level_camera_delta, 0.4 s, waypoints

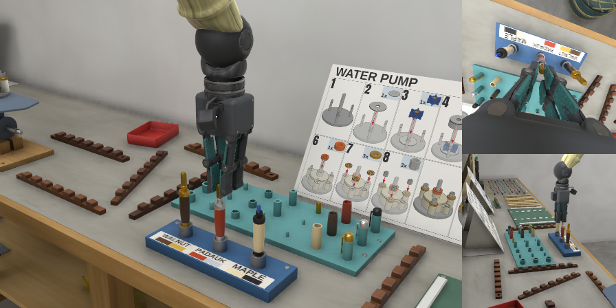R -10 361 802, 0 100 0, -79 0 61, 14. Base. Camera 509, 0 37 93, 100 0 0

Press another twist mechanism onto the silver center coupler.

R500483500
